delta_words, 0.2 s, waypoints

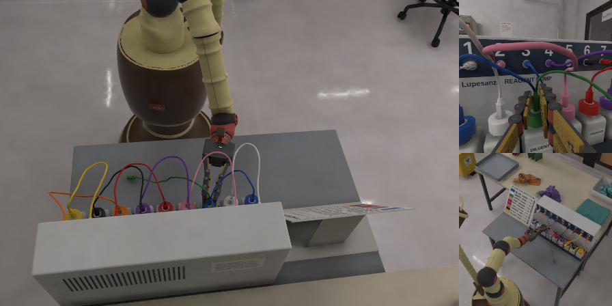R 30 1034 568, -13 -2 -99, -99 -3 13, 14. Base. Camera 1904, 7 82 57, 100 -8 0

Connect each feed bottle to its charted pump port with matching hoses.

R left 1 down 11 away 1 tipaway 1 close 14 B500500500
